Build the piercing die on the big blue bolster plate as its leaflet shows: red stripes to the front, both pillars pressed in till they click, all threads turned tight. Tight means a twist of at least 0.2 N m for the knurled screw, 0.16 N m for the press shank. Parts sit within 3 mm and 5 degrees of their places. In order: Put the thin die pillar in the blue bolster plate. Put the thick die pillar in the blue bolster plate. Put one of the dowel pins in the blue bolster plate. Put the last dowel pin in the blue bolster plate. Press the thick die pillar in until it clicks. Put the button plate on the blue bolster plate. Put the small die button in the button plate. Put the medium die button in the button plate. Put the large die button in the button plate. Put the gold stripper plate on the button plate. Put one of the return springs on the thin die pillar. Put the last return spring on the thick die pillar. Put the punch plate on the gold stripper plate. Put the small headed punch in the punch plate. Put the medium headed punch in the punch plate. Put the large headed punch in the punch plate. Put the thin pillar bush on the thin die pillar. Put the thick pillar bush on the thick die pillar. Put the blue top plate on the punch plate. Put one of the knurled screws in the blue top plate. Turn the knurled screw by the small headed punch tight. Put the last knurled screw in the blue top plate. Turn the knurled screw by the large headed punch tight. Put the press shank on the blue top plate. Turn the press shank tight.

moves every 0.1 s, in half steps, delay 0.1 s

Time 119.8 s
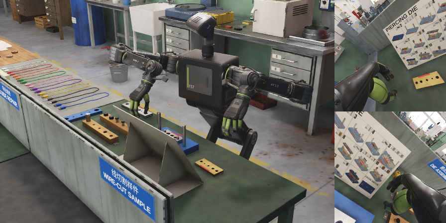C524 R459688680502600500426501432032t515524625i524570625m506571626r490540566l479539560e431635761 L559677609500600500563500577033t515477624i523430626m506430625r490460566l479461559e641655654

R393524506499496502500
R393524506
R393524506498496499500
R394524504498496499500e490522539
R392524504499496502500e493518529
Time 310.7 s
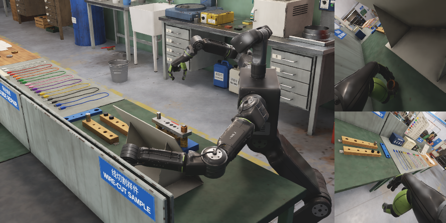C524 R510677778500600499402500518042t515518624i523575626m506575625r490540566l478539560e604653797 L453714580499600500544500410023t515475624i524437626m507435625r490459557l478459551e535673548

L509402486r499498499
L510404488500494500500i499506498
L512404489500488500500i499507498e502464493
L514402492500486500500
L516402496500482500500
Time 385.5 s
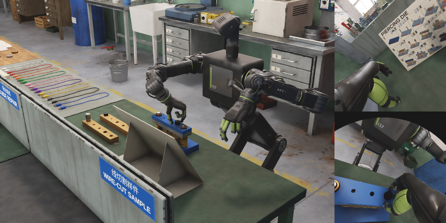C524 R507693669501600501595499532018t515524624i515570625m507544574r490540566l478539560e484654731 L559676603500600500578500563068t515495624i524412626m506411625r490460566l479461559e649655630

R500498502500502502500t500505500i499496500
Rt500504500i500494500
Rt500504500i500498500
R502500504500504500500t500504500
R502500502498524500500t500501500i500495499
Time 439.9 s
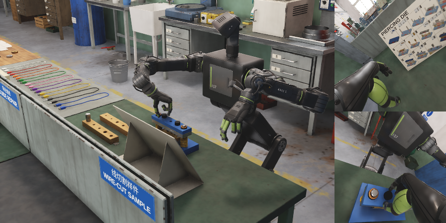C524 R491693688501600500595499532019t515523625i515571625m506543574r490540566l478540559e470650751 L559676603500600500578500563068t515495624i524412626m506411625r490460566l479461559e649654630

hold
R500498504500500500500
R502500504
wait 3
Rt500505500i500495500
hold
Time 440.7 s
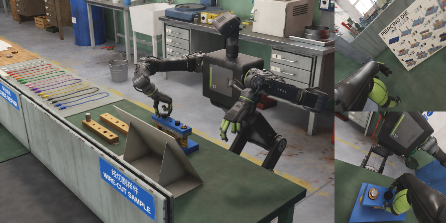C524 R491693688501600500595499532018t515524625i515570625m506543574r490540566l478540559e470650751 L559676603500600500578500563068t515495624i524412626m506411625r490460566l479461559e649654630

R500498502500502502500t500505500i500495500
Rt500505500i500499500
Rt500505500
R500500504500504500500t500504500
R502500504500524500500t500502499i500495499
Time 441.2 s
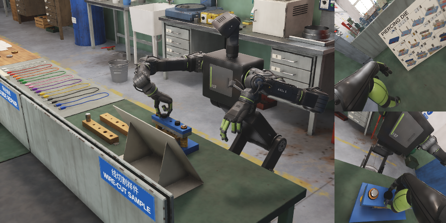C524 R491693688500600500595500531011t515530625i515569626m506543574r490540566l478540559e470650751 L559676603500600500578500563068t515495624i524412626m506411625r490460566l479461559e649654630

R502498504500546500500t500505498i501490498m500500499r500500498l501500499
R502498504498570502500t501510497i501487497m500500497r500500497l501500497e476494564
R502498504498590502500t502511497i502488497
R500498502498598500500m500500497r500500497l500500498
R500498502498598498500m500500497r500500497l500500498e484486585
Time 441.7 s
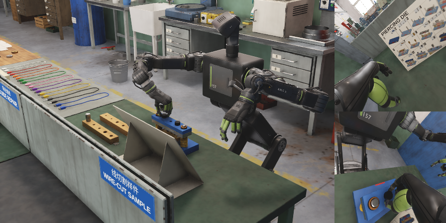C524 R491693688499600500593501463009t514530624i516566625m506543571r490540563l479540556e464649769 L559676603500600500578500563068t515495624i524412626m506411625r490460566l479461559e649654630

R500498502498598500500i501489497m500500497l500500498
R500498502498598500500m500500497r500500497l501501498e500460568
R500498502498590500500e510440547
R500498502498580500500t502511497m500500497r500501497l500501498
R500498500498574500500
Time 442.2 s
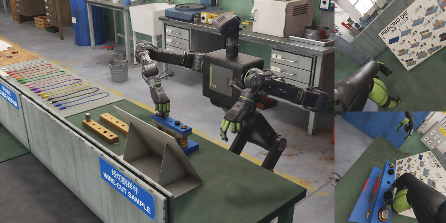C524 R491693689499600501539501408009t515530624i516566625m506543567r490540559l479541554e464640783 L559676603500600500578500563068t515495624i524412626m506411625r490460566l479461559e649654630

R500498500498572498500m500500497r500501498l500500498
R500498502498572498500
R500498502500576500500e508478477
R500498500500582502500i501491498m500501499r499501499l500501499
R498498500500588500500
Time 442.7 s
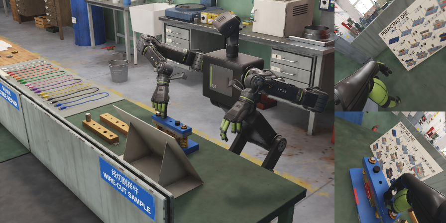C524 R492693689500600500463500407010t515529624i516565625m506544563r490541557l479541551e468628780 L559676603500600500578500563068t515495624i524412626m506411625r490460566l479461559e649654630

R498498502500594500500
R498498500500596502500e532466415
R498498500500598502500
R496498502500600500500
R496498502500600500500e540490413
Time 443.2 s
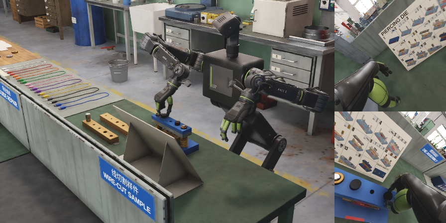C524 R492693689500600500407500462011t514529624i516564625m506544563r490542556l478542551e474621763 L559676603500600500578500563068t515495624i524412626m506411625r490460566l479461559e649654630

R498498502500592500500
R498496502502576500500
R498496502502552500500t505513497m500501500r500501499
R498498502500526500500
hold
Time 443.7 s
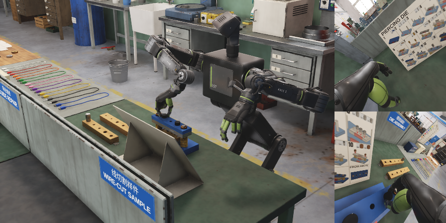C524 R492693688500600500404500528011t514528624i516564625m506545563r490542556l478542551e482621747 L559676602500600500578500563068t515495624i524412626m506411625r490460566l479461559e649654630

hold
hold
R500498502500500500500
hold
hold
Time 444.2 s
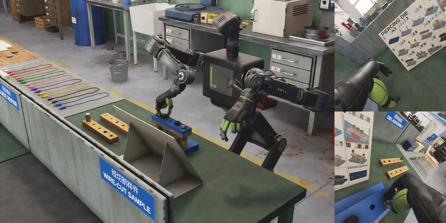C524 R492693689499600499404500529011t514528624i516564625m506545563r490543556l478542551e482622746 L559676603500600500578500563068t515495624i524412626m506411625r490460566l479461559e649654630

hold
R498498502t503509498i500495499
R496496502502496498500t501503500i500498500
R496496502502478498500t500499500i500501500
R496498502502454498500t500497500i500503500
R498498504502430498500t500496500i500506500r500500501
R500498504500412498500t501497499m500501503r500499502l500499501e468498567
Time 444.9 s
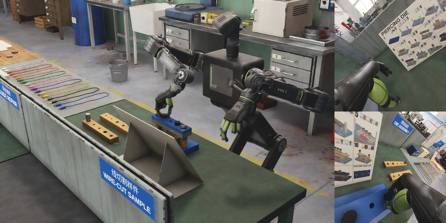C524 R491693688500600500400500505017t514524625i515566626m506545563r490543556l478542551e478621753 L559676602500600500578500563068t515495624i524412626m506411625r490460566l479461559e649654630

R502498504500402498500m500498507r500498506l501498505
R502498504500400498500m500498507r500499504l500498504
R502500504500402498500t500501500m500498507l501499506e466524587
R502500502500402500500m500500502r500498503
R502498502498406500500m500500502r500498504l501499504
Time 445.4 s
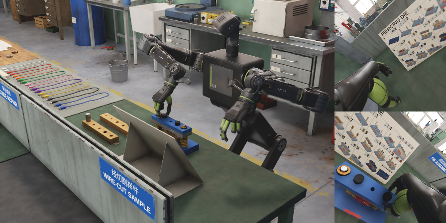C524 R491693689500600502435501424019t515522624i515571626m506543572r490541561l479539557e469626775 L559676603500600500578500563068t515495624i524412626m506411625r490460566l479461559e649654630

R502498502498412498500m500500502l500500502e484524561
R500498504498418498500r500500502l500500501
R500496502498424498500r500501501
R500498502500428498500r500501501e491528511
R500498502500428498500
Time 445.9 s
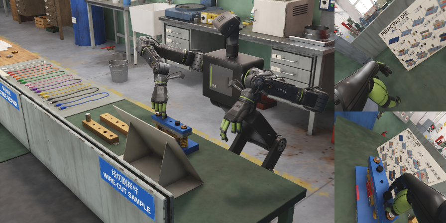C524 R491693689500600501507501400019t515523624i515571626m506543574r490540565l479539560e466633785 L559676603500600500578500563068t515495624i524412626m506411625r490460566l479461559e649654630

R500496502498426498500
R500498504498420498500e488550473
R500498504500412500500
R500498502500404500500
R502500502500402500500e507528420
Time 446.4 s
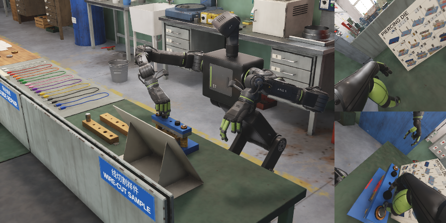C524 R491693689500600501574501433019t515523624i515571626m506543574r490540566l479539560e464646775 L559676603500600500578500563068t515495624i524412626m506411625r490460566l479461559e649654630

R502498502498400500500
R500496502498400500500e523512406
R500498502500408500500
R500498502502426500500e529500428
R500500504502450502500
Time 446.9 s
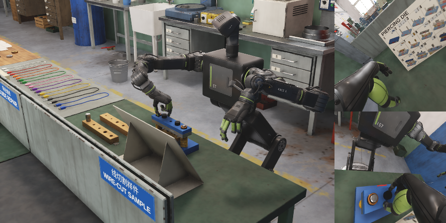C524 R491693688501600500600499509019t515523624i515571626m506543574r490540566l479539560e468649757 L559676602500600500578500563068t515495624i524412626m506411625r490460566l479461559e649654630

R500498504500476502500
hold
hold
hold
R500500502t500505500i500494500
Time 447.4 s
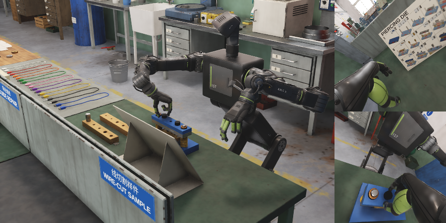C524 R491693688501600501595499532019t515523624i515571626m506543574r490540566l479539560e470649751 L559676603500600500578500563068t515495624i524412626m506411625r490460566l479461559e649654630

hold
R502500504500500502500i500499500
Rt500504500
R500500504t500504500
R500500502500506500500t500504500
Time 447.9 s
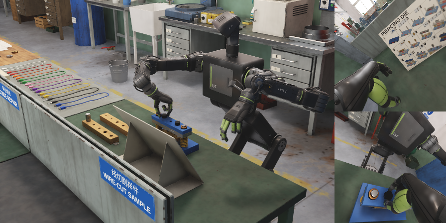C524 R491693689500600501595500532012t515528624i515569626m507543574r490540566l479539560e470649751 L559676603500600500578500563068t515495624i524412626m506411625r490460566l479461559e649654630

R502500502500524500500t500499500i500497499
R502500504498546502500t500503499i500493499l500500499e482498539
R502500504498570502500t500505498i500492498m500500497r500500497l500500497
R500498504498590500500t501507498l501500497e474490580
R500498504498598500500t501508498i501493498m500500497r500500497
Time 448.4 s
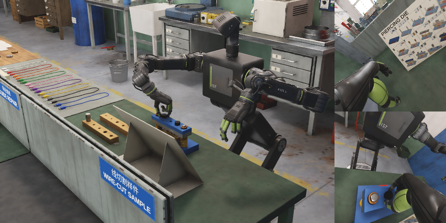C524 R491694688499600501600501499010t515530624i515567625m507543573r490540565l478539558e467649759 L559676603500600500578500563068t515495624i524412626m506411625r490460566l479461559e649654630

R500498502498600500500t501509498i501492498m500500497r500500497l501501498
R500498502498600500500i501490498m500500497l501500498e493470578
R500498502498596500500t502511497i501490497m500500497r500500497l500500498
R500498500498586500500m500500497r500500497l500500498e510440547
R500498500498578500500m500500497l500500498
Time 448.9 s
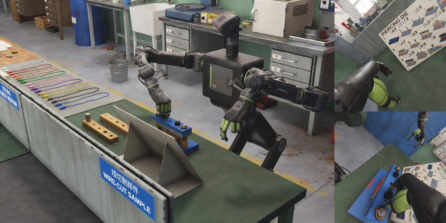C524 R491694689499600501553501415009t515530624i515566625m507543567r490540560l479540554e465638783 L559676603500600500578500563068t515495624i524412626m506411625r490460566l479461559e649654630

R500498500498574500500t501510497i501491498m500500497r500501498l500501498
R500498502498572500500
R500498502498570500500m500501498r500501499l500501499
R498498502498574500500e510478479
R498498500500578500500t501511497m500501499r499501499l500501499
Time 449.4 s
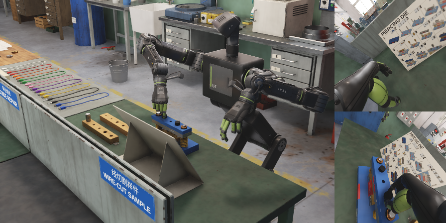C524 R492694689500600501494501400010t515530624i515565625m507544564r490541558l478541552e469626784 L559676603500600500578500563068t515495624i524412626m506411625r490460566l479461559e649654630

R498498500500584500500
R498498502500590502500
R496498502498596502500r500502499e534466417
R496498502500600502500
R496498502500600502500
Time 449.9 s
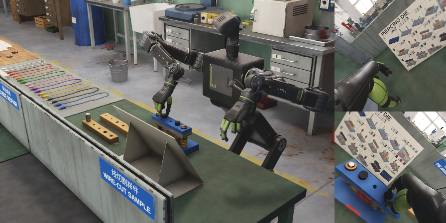C524 R492694689500600500424500435010t515529624i515565625m507545563r490542556l478542551e473620769 L559676603500600500578500563068t515495624i524412626m506411625r490460566l479461559e649654630

R496498502500600502500e544490412
R496496502500594500500
R498496502500578500500
R498498504500558500500
R498496504502532500500
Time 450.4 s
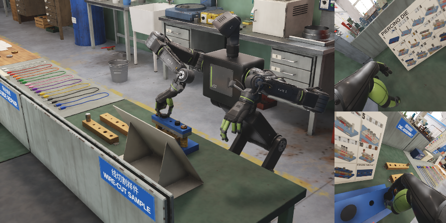C524 R492694688499600500401500515011t514528624i515564625m507545563r490543556l478542551e483618749 L559676603500600500578500563068t515495624i524412626m506411625r490460566l479461559e649654630

hold
hold
R500498504500500500500
hold
Rt504513497i501494499
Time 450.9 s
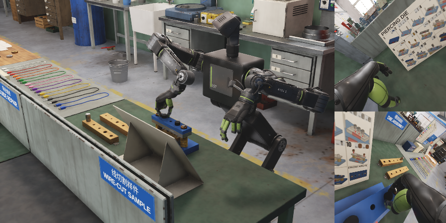C524 R492694688499600500404499529011t514528624i515564625m507545563r490543556l478542551e484619746 L559676603500600500578500563068t515495624i524412626m506411625r490460566l479461559e649654630

hold
Rt503510498i501495499
Rt501504499i500498499
R496498502500498498500t500499500i500501500
R496496502500480498500t500497500i500503500
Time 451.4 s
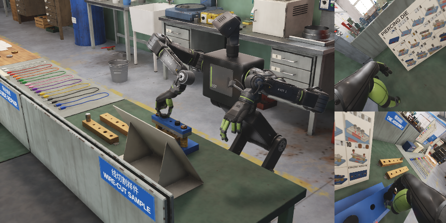C524 R492694689499600500404499529012t514528624i516564625m507545563r490543556l478542551e484618746 L559676603500600500578500563068t515495624i524412626m506411625r490460566l479461559e649654630

R498498504500456498500t500497500i500505500
R500498504500432498500i500503500
R502498504500414498500e468498565
R502498504500404498500
R500498504500402500500e460516585
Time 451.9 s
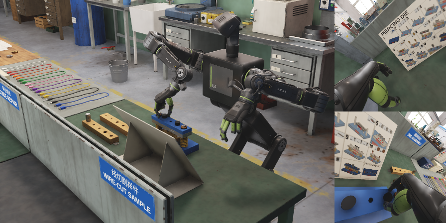C524 R491693688500600500404500471018t514523624i516568625m507545563r490543556l478542551e476619761 L559676603500600500578500563068t515495624i524412626m506411625r490460566l479461559e649654630

R500498504500402500500t500499500m500500501r500499501l500500501
R502500504500402498500i500501500m500499505r500498503l501498502e468530585
R502500502500408498500t501500500i500502500m500499507r500497504l501498503
R502498502500414498500t501500500m500499507r500499506l501497504e485522557
R500496502498420498500m500500506l500499505
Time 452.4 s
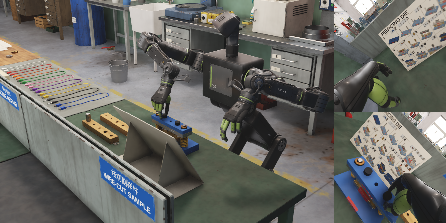C524 R491693689500600501456501410019t514523624i516569625m507543567r490541559l479540553e470624778 L559676603500600500578500563068t515495624i524412626m506411625r490460566l479461559e649654630

R500496502498426498500r500499503
R500498502498430498500m499500503r500500502l500501503
R500498502498426498500r500500502l501500502e480564502
R500498502498422500500r500500502
R500498504500420500500i499500500
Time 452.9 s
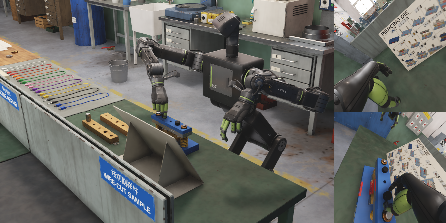C524 R491693688500600501532500405019t515523624i516570625m506543574r490540565l479539559e464639784 L559676603500600500578500563068t515495624i524412626m506411625r490460566l479461559e649654630

R500498504500412500500r500500501
R502498502500404500500
R500500502498400500500e507526424
R500498502498400500500
R500498502500402500500
